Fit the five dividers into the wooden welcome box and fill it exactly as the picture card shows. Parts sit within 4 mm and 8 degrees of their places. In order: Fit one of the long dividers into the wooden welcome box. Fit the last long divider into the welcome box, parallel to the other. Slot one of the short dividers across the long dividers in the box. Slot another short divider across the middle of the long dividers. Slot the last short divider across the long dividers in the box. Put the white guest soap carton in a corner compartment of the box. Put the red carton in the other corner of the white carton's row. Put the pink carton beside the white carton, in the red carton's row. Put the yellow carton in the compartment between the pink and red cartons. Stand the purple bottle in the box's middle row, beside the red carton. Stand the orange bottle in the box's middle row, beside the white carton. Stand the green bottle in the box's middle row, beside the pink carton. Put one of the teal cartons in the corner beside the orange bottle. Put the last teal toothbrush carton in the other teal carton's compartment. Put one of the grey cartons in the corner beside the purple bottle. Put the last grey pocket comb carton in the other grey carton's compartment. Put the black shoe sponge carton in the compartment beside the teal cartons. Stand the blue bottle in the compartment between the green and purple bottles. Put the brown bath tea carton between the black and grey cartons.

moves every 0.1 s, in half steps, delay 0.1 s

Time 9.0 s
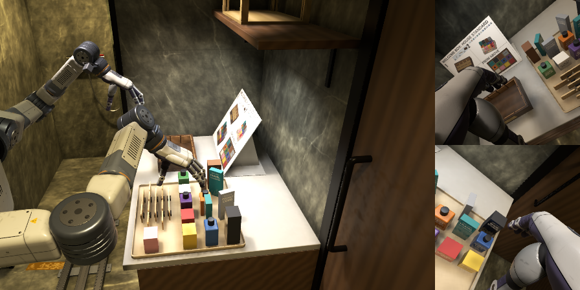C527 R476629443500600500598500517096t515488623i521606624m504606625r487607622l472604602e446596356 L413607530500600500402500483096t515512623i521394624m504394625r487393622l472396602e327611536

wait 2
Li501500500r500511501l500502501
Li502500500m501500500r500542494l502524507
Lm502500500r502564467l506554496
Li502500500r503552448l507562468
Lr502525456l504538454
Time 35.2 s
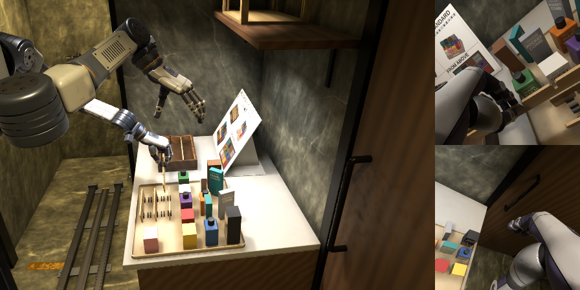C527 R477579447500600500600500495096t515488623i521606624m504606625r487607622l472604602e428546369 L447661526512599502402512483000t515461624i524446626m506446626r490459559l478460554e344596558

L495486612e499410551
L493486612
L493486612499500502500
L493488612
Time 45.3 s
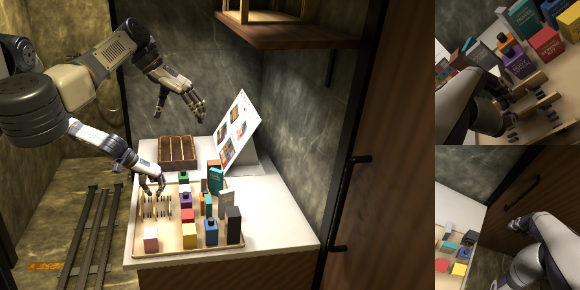C527 R477579447500600500600500495096t515488623i521606624m504606625r487607622l472604602e428546369 L445672486507600501402507483013t515467624i524439626m506439626r490460566l478461560e349623530

L498514499
L494528498
L494532498
L498528499
L500524500
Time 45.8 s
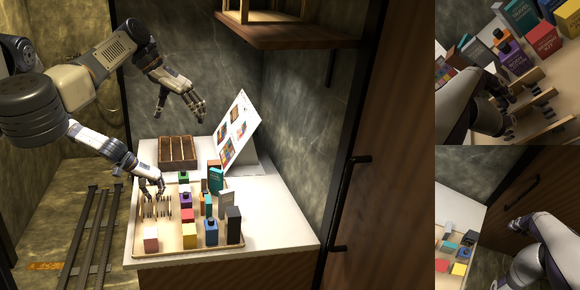C527 R477579447500600500600500494096t515488623i521606624m504606625r487607622l472604602e428546369 L444676486507600501402507483013t515467624i524439626m506439626r490460566l478461560e348624529

L500522500
L500514500
hold
hold
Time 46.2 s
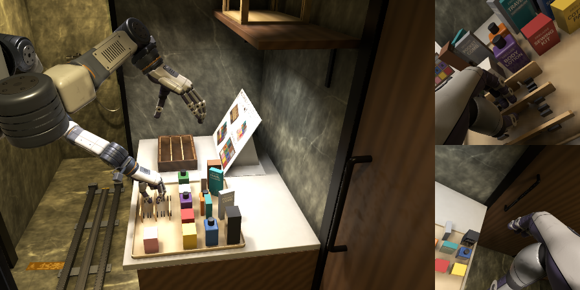C527 R477579447500600500600500494096t515488623i521606624m504606625r487607622l472604602e428546369 L444680486507600501402507483013t515467624i524439626m506439626r490460566l478461560e347624528

hold
Lt500495500i500506500m500506500
hold
Lt500495500i499507499m500506499
Lt500495500i499502499m500501499
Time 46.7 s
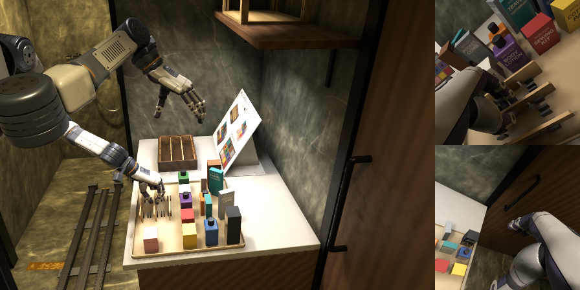C527 R477579447500600500600500494096t515488623i521606624m504606625r487607622l472604602e428546369 L444680486507600501402508483004t515463624i524443626m507443626r490460566l478461560e347624528

Lt500496500
Lt500496500
L500500500t500498499i500503499m500503499
L504500501t501496498i499505498m499505498r500500497l501500498
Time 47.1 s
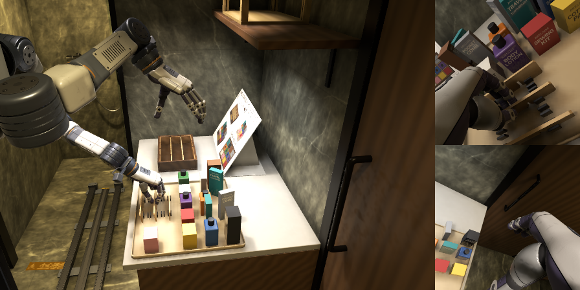C527 R477579447500600500600500494096t515488623i521606624m504606625r487607622l472604602e428546369 L444680486507600501402507483002t515460625i524443626m507443625r490460566l478461560e347624528

L506488502
L504466501t501494498i499505499l501500497
L503446503m500503499r500500497l500500497
L500434506499498502500i500503499
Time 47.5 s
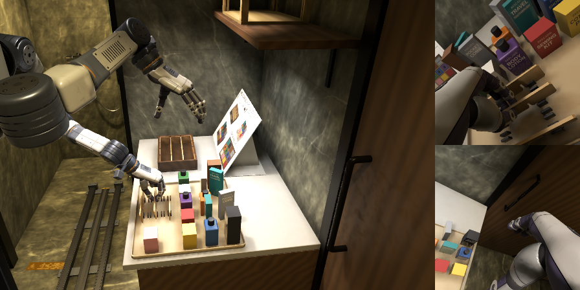C527 R477579447500600500600500495096t515488623i521606624m504606625r487607622l472604602e428546369 L445674486507600501402508483001t515461624i524445625m506445625r490460563l479461557e348623529

L501432521499492502500r500499497l500499498
L501438542500482500500e505486522
L503452567500474500500
L504470586500466500500
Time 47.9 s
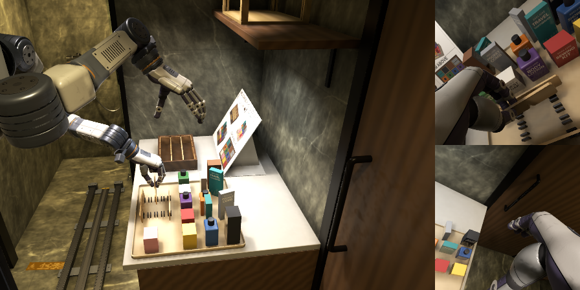C527 R477579447500600500600500494096t515488623i521606624m504606625r487607622l472604602e428546369 L445662494507600502404507473000t515460624i524445625m506445625r490459560l479460555e349621533

L502484594502462501500t500494498r500499499l500499499
L501492598502460501500
L503492598500460500500
L503492600500460500500e497494510
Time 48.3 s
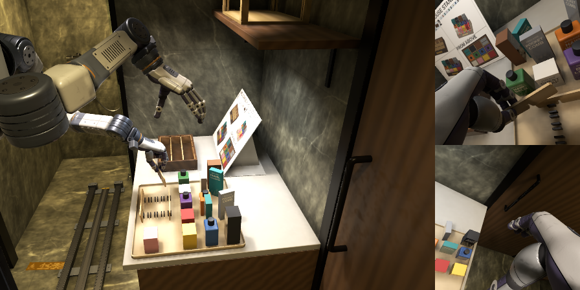C527 R477579447500600500600500495096t515488623i521606624m504606625r487607622l472604602e428546369 L446659513506600503415507448000t515460624i524445625m506445625r490459559l478459554e346620535

L503492600502460501500e502494509
L503492598502460501500e507496506
L505492599502460501500e512498503
L505492599502460501500e514498504
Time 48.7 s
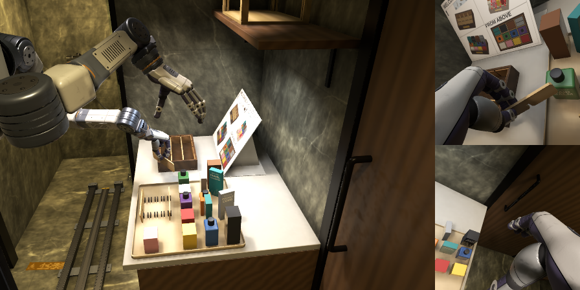C527 R477579447500600500600500495096t515488623i521606624m504606625r487607622l472604602e428546369 L446658533505600505432507427000t515460624i524445625m506445625r490459559l478459554e347619536

L503492598502460501500e518498503
L503490600502458499500e522498504
L503492598501460498500
L505490600500460500500
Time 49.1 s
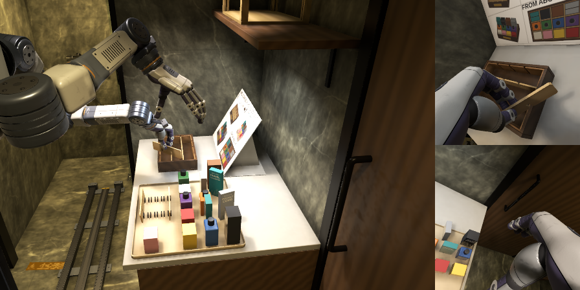C527 R477579447500600500600500494096t515488623i521606624m504606625r487607622l472604602e428546369 L447656553503600507455508411000t515460624i524445625m506445625r490459559l478459554e351618537

L505490600502460501500
L503492598502460501500
L503492598502460501500
L503492598500460500500e548482513
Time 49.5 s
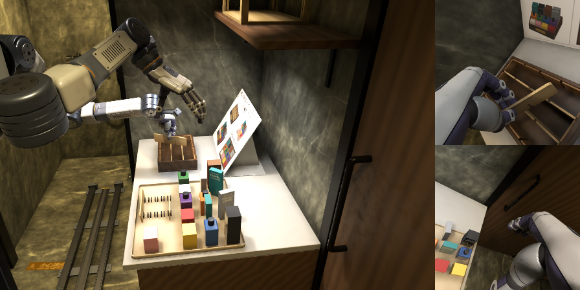C527 R477579447500600500600500494096t515488623i521606624m504606625r487607622l472604602e428546369 L447655573501600507481507402000t515460624i524445625m506445625r490459559l478459554e359617538

L504492596502460501500
L503494598502460501500
L504510588502464501500
L504534571501472498500
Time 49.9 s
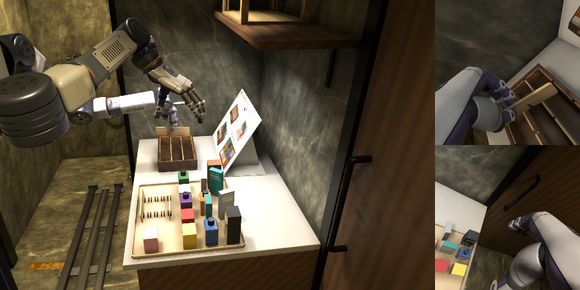C527 R477579447500600500600500494096t515488623i521606624m504606625r487607622l472604602e428546369 L448654592499600508508508401000t515460624i524445625m506445625r490459559l478459554e370613540

L500550546502482501500
L501554521502490501500
L501542504
hold
